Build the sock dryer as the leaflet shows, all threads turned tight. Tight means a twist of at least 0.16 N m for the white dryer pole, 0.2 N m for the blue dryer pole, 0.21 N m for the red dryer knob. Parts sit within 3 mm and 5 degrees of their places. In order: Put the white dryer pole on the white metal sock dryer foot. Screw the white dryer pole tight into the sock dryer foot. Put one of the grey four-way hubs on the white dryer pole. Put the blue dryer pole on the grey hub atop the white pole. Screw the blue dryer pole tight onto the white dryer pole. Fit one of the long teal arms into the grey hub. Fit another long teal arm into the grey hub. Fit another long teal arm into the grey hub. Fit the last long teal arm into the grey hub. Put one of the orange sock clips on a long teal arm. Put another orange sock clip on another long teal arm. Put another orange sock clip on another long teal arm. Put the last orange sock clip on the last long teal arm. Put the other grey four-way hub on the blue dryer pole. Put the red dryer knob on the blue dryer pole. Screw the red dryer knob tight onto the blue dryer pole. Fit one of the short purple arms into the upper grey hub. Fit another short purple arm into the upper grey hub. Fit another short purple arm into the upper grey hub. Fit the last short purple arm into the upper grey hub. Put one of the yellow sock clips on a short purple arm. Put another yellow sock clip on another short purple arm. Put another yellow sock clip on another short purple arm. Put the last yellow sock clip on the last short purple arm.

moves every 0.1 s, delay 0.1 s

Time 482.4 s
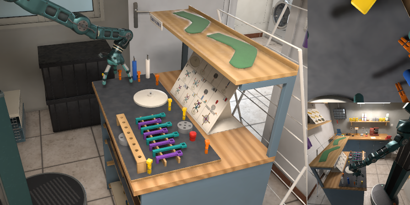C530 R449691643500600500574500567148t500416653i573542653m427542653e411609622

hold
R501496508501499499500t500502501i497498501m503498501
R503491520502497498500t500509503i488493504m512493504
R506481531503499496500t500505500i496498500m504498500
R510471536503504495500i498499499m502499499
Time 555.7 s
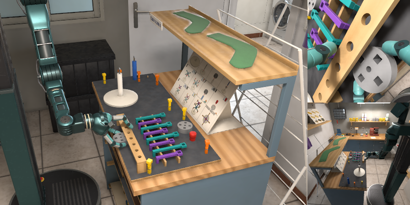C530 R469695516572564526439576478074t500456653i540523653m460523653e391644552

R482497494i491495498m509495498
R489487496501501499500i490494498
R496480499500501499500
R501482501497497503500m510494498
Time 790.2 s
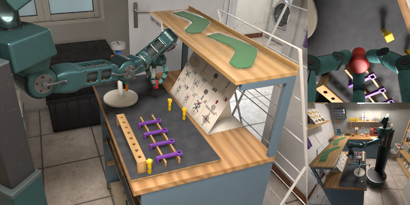C530 R503663582500600500574500433024t500480652i518510652m482510652e470621526

R500483500e499484499
R500484500e499484499
R500482500e500482500
R500483500e500483500
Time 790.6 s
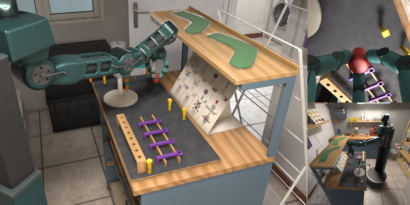C530 R503656582500600500574500433024t500480652i518510652m482510652e470614526

R499484500e500485500
R500485500e499485500
R500485500e499484500
R500482499e500482500
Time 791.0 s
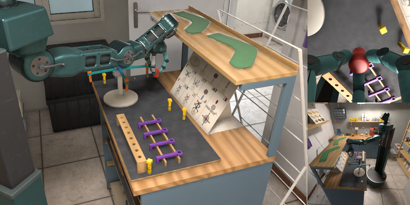C530 R503649582500600500574500433024t500480652i518510652m482510652e470607526

R500480500e499480499
R500479500e500479500
R500481500e499481499
R500480500e500481500
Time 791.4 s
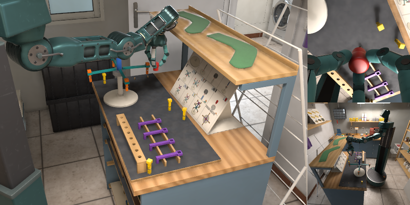C530 R503641582500600500574500433024t500480652i518510652m482510652e470599526

R500482500e500483500
R500484500e499484499
R500482500e499482499
R500480500e499480499
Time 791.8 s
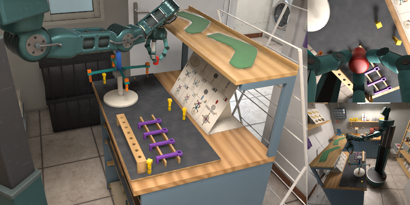C530 R503633582500600500574500433024t500480652i518510652m482510652e470591525

R500480500e500480500
R500482500e499482499
R500482500e499482499
R500480500e499480500
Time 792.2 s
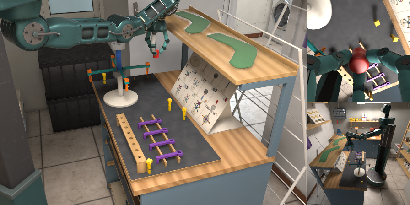C530 R503625582500600500574500433024t500480652i518510652m482510652e470583525

R500479500e499480499
R499480500e500481500
R499484500e499483500
R500489500e499486499
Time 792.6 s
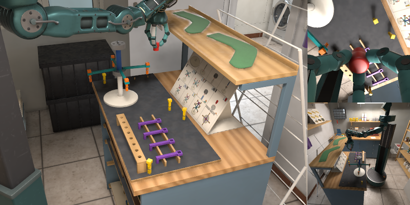C530 R503617582500600500574500433024t500480652i518510652m482510652e470575525

R500494500e500492499
Re500497500
hold
hold
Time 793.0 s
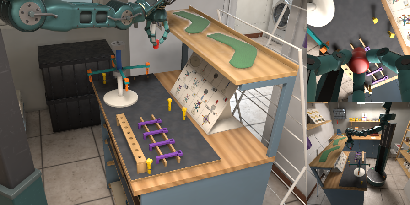C530 R503616582500600500574500433024t500480652i518510652m482510652e470573525

hold
R488496508500496500500
R476494516500491500500
R465493523500488500500
R459492526500487500500
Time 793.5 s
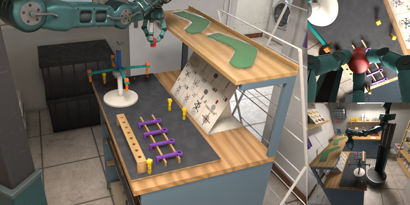C530 R498615585500600500578500437024t500480652i518510652m482510652e468572528

R455492528501487500500
R454492527501487500500
R453493525500487500500
R453493524500488500500
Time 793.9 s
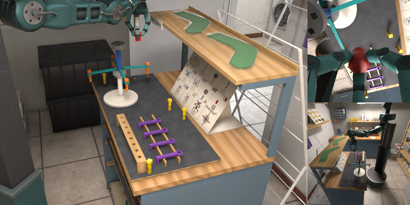C530 R480612596500600500588500453024t500480652i518510652m482510652e459571535

R456498521500490501500
R461503518500492501500
R474511512500495500500
R487516506
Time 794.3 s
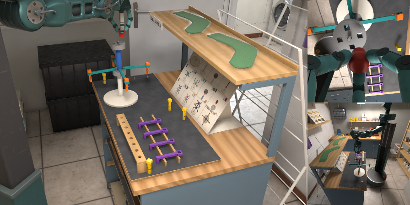C530 R460611606500600500595500468024t500480652i518510652m482510652e447568543

R496512502
R500504500
hold
hold
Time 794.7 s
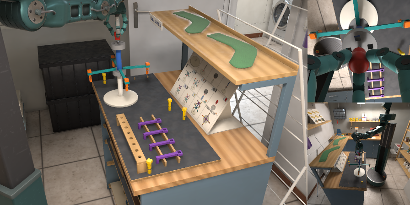C530 R458615607500600500595500469024t500480652i518510652m482510652e446570543

hold
R500502500500499500500
R500504500
R500504500
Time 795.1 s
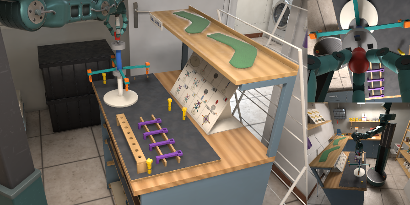C530 R458616607500600500595500469024t500480652i518510652m482510652e446570543

R500504500
R500504501
R500505500
R500504500
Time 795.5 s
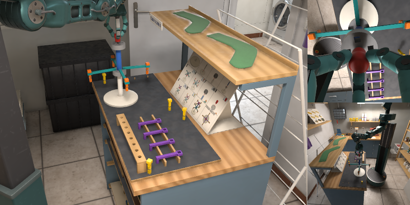C530 R458618607500600500595500470024t500480652i518510652m482510652e446571543

R500505500
hold
hold
R500502499500517500500
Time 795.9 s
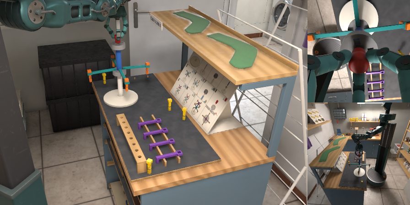C530 R458619607500600500595500470024t500480652i518510652m482510652e446571543

R501502499500534500500
R501502499500543500500
R500502499500546500500
R500502499500548500500
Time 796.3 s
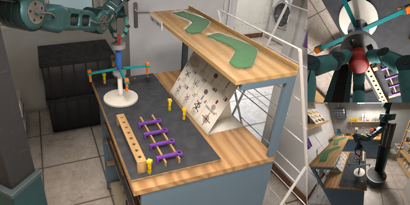C530 R458619607500600500571500429024t500480652i518510652m482510652e443587538

R500502499500548500500
R500502499500548500500
R500502499500548500500i492494496m508494496
R500501500500535500500t500504499i496497499m504497499
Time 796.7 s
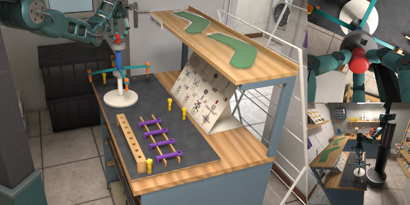C530 R458619607500600500509500400024t500480652i518510652m482510652e437596537

R500501500500516500500t500499500i501500500m499500500
R501502499500491499500
R501502499499468499500t500498500i501501500m499501500
R501501500499455500500i501501500m499501500
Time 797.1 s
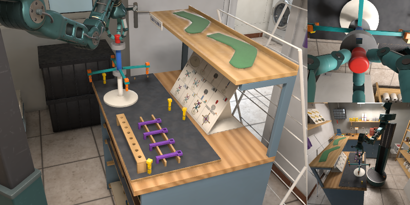C530 R458619607501600500500500400027t500478652i519511652m481511652e438596536

R500500500500451500500
R500500500500451500500
R500499500500452500500
R501498500500455501500t500500499
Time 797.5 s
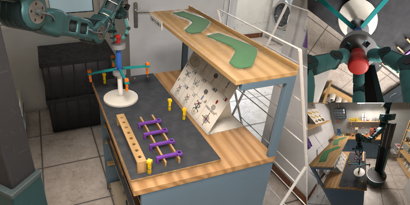C530 R458620607501600500565499424030t500477652i520511652m480511652e444586539

R501499500500460501500
R500500501501466500500t500499500i498499500m502499500
R500500500501479500500t500502500i498499499m502499499
R500500500500494500500t500505498i494496497m506496497
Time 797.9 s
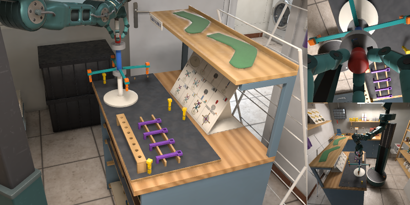C530 R458620607500600501595500469029t500476652i519511652m481511652e446572542

R500500500500513500500t500508497i490494495m510494495
R500500500500528500500t500506498i492495497m508496497
R500500499500538500500t500504499i495497498m505497498
R500500499500544500500
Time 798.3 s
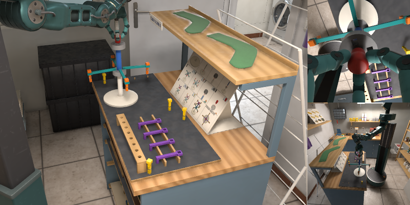C530 R458620607500600500585500447025t500478652i518510651m483510651e445583540

R499500500500548500500
R499500500500548500500t500505498i494497497
R500500500500548500500t500506498i493496497m507496497
R500500500500549500500t500507497i492495496m508495496
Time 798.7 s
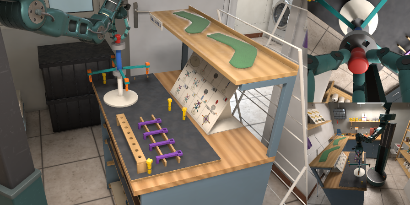C530 R458620607500600500532500405025t500478652i518510651m482510651e440594537

R500500500500540500500t500504499i496497498m504497498
R500500500500522500500t500500499i499500500m501500500
R500500500500498500500t500499500i501501500m499501500
R500500500500473500500t500499500
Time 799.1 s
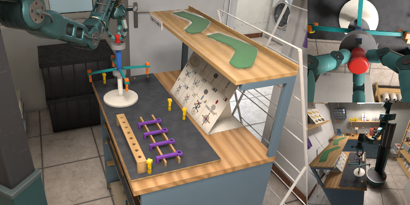C530 R458620607500600500487500401026t500477652i518511652m482510652e436596537

R501500500500458500500
R501500500500452500500
R500500500500451500500
R500499500500451500500
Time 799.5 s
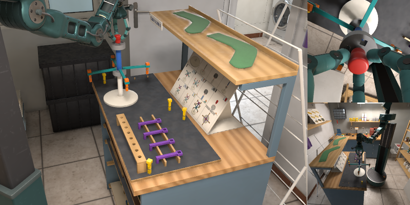C530 R458620607500600500537500407028t500477652i519511652m481511652e441593537

R500499500500454500500
R500500500500459501500
R500500500500463501500i501501501m499501501
R500499500501474500500t500499501
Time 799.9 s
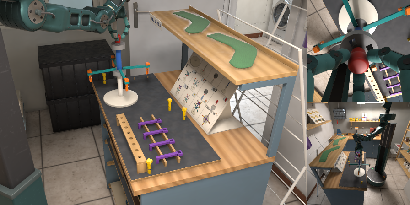C530 R458620607500600500590500456028t500476652i519511652m481511651e446575542

R500500500501488500500t500503499i496498499m503498499
R500501500500508500500t500507497i491495496m508495496
R500500500499525500500t500509497i489494495m511494495
R500500499500536500500
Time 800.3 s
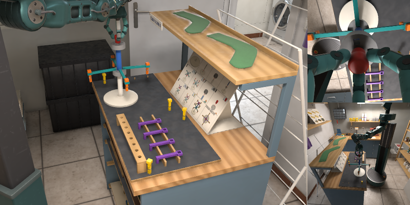C530 R458620607500600500593500462025t500478651i518510652m482510651e446577541

R500500499500543500500
R500500499500547500500
R500500499500548500500
R500500500500548500500
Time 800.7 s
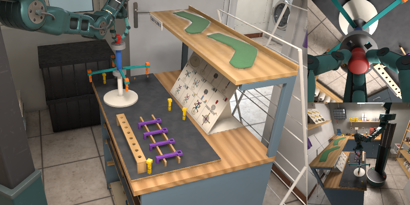C530 R458620607500600500560500420025t500479652i518510651m482510651e443589538

R500500500500549500500
R500500500500544500500
R500500500500527500500
hold
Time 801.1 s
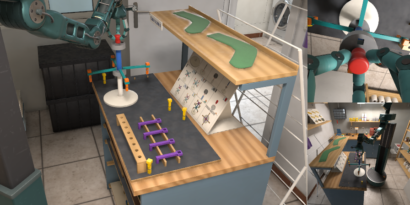C530 R458620607500600500496500400025t500479652i518510651m482510651e437596536

hold
R500499499500500499500m508495496
Rt500503499i496498499m504498499
R500500500500498500500t500500499i501500500m500500501
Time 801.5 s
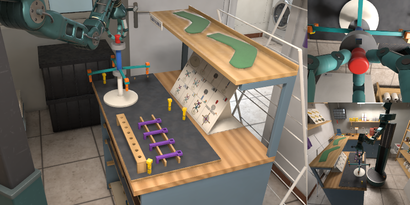C530 R458620607500600501487501401025t500479652i518510651m482510651e436597536

R500500500499481500500t500499500m499500500
R501500499499463500500t500499500i501501500
R501500499500453500500m499500499
R501500500501451501500
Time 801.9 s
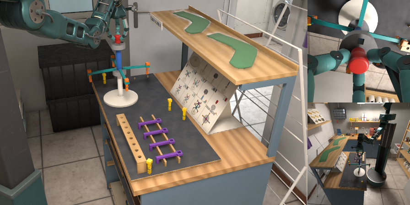C530 R458620607501600500522500402028t500477652i519511652m481511652e440594537

R501500500500452501500
R500500500500453500500
R499499500501456500500
R500499500501460500500
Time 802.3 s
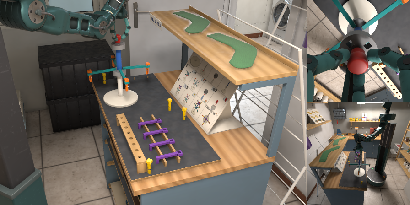C530 R458620607501600500580500439029t500477652i519511652m481511651e445582540

R501499500500469500500t500504500i498499500m502499501
R500500500500483500500i501500500
R500500500500501500500t500499500m499501501
R500501500500521500500t500502498i496498498m503498498
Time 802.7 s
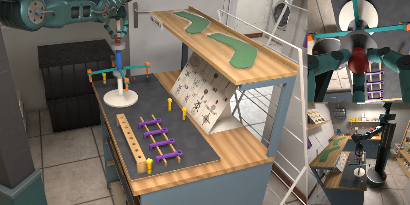C530 R458619607500600501596500471027t500478653i520511652m481511652e446573542

R500501499500535500500t500505497i491495496m507496496
R500501499500543500500i492496497
R500500500500546500500i494497498m505497498
R500500500500548501500
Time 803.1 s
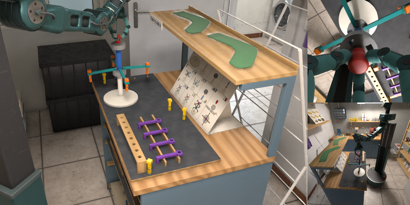C530 R458620607501600501569500428025t500478651i518510651m482510651e443588538

R500500499500548500500t500506498i493496497m506496497
R500500499500548500500t500507498i492495497m507495497
R500500500500547500500t500506498i493496497m506496497
R500500500500532500500t500502499i498499499m502499499
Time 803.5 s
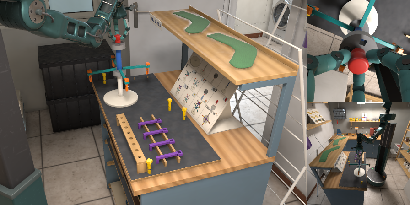C530 R458620607500600500515500401025t500478652i518510651m482510651e439595536

R500500500500511500500t500499500i501500500m499500500
R500500499500485500500t500499500
R500500499500464500500
R501500500500453500500
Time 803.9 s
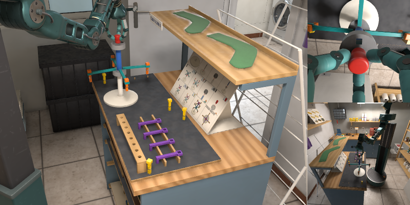C530 R458620607500600500503500400028t500477652i519511652m481511652e438596536

R501500500500451500500
R500500500500452500500
R500500500500452500500t500501499
R500499500500456500500
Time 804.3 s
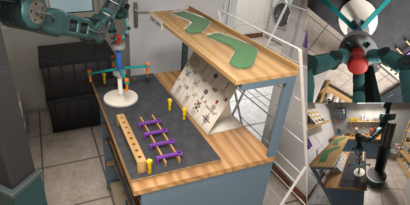C530 R458620607501600500567500426028t500477652i519511652m481511651e444586539

R500499500501460500500
R500499500501468500500t500498501i502501501m502499501
R500500500500482501500t500501500i498499499m502499499
R500500500500499500500t500504499i493496498m506497498
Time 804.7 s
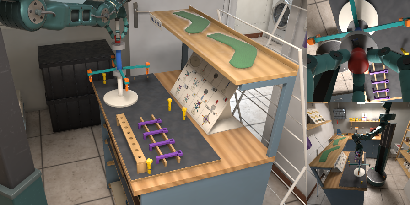C530 R458620607500600501595500470029t500476652i520511652m481511652e447572542

R500500500500519500500t500507498i490494496m508495496
R500500500500533500500t500506498
R500500500500542500500t500507498i491495496m509495496
R499500500500546500500i491495496
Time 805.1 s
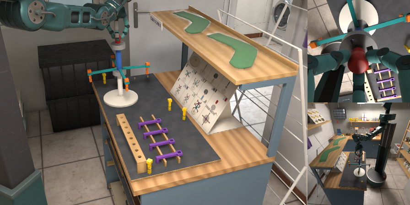C530 R458620607500600501581500442025t500478652i517510652m483510651e445585539

R499500500500548500500
R500500500500548500500t500507497
R500500500500549500500
R500500500500548500500t500506498i492496497m508495497
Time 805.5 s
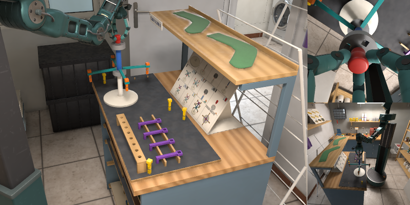C530 R458620607500600501525500403025t500478652i517510652m483510651e439595536

R500500500500533500500t500502499i497498499m503498499
Rt500499500i501500500m499500500
R501500500499488500500t500499500
R501501500499466500500t500499500i501501500m499501500
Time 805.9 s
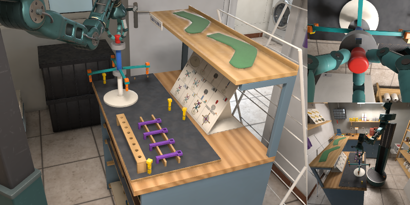C530 R458620607500600500489500401027t500477652i519511652m482511652e437596537

R501501500500454500500
R500500500501451500500
R500499500500451501500
R500499500500452500500
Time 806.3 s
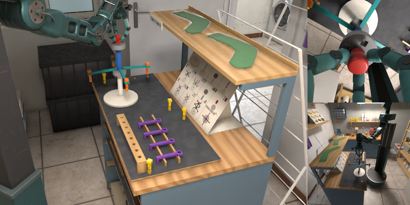C530 R458620607501600500552500414029t500476652i519511652m481511652e443589538

R500500500501456500500
R500500500501459500500
R500499500500466500500t500503500i498499500m502499500
R500499500500480501500t500501499i498499499
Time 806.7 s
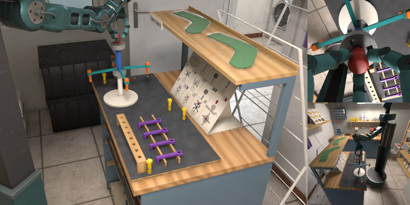C530 R458620607500600501592500462029t500476652i519511652m481511652e446574542

R500500500500498500500t500505498i493496497m506496497
R500501500500518500500i492496497m507496497
R500501500500532500500
R500500499500541500500
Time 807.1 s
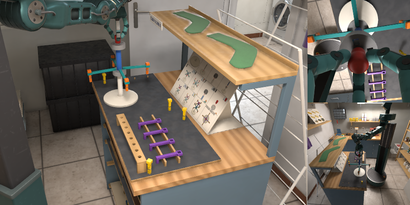C530 R458620607500600501590500456025t500478651i518510652m482510651e446580540

R500500500500546500500
R499500500500548500500
R499500500500548500500t500505498
R500500500500549500500t500506498i492495496m508495496
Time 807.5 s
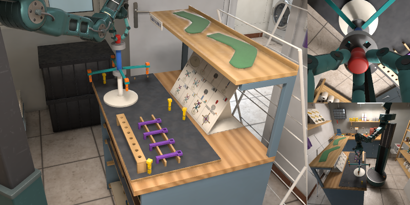C530 R458620607501600501543500410025t500478651i518510652m482510652e441593537

R500500500500548501500t500507498i491495496m509495496
R500500500500534500500
R500500500500515500500t500506498i492495496m508495496
Rt500504498i494496497m505496497
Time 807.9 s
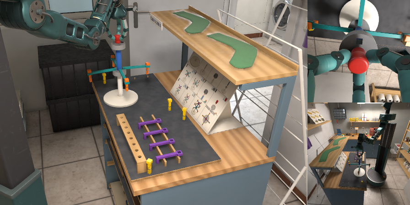C530 R458620607500600501488501401025t500478652i518510652m483510652e436597536

Ri494496497
Rt500503499i495497498m505497498
Rt500502499i498499499m503498499
Rt500500501i501500500m501500500
R500500500499487500500t500499500m499500500
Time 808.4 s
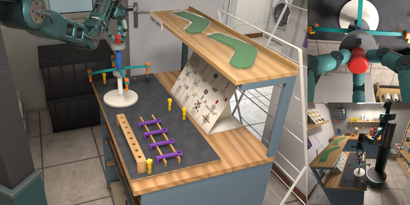C530 R458620607500600501487501401026t500478652i518510652m482510652e436597536

R500500500499468499500t500499500i501501500m499501500
R501501500500456500500
R501500500501452500500
R501500500500451500500
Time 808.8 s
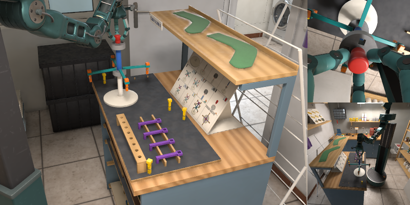C530 R458620607501600500534500406029t500476652i519511652m481511652e441592537

R500499500500451500500
R500499500500453500500
R500500500500455500500
R500500500501465500500
